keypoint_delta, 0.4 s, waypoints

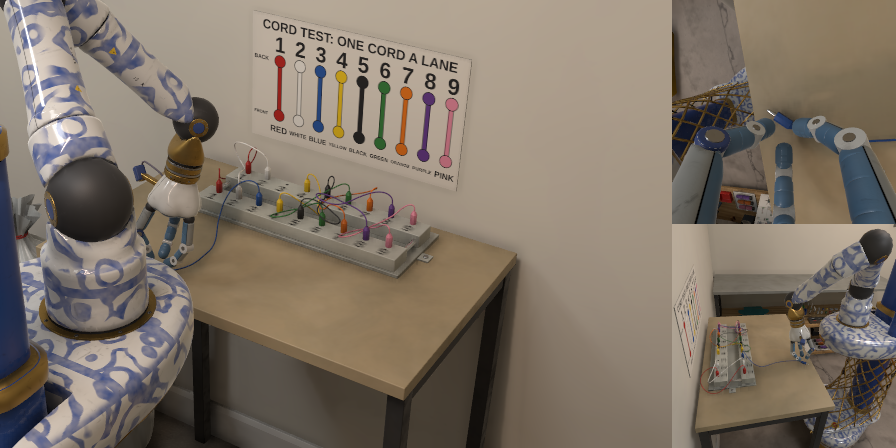R -257 900 1465, -24 96 -10, 89 26 38, 21, tips 0 -18 146, 16 9 147, -16 9 147. Base. Camera 940, 2 49 87, 100 -5 0

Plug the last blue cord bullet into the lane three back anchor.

R500521500503502502495499499t500500501i501501500m500500500 B500500500
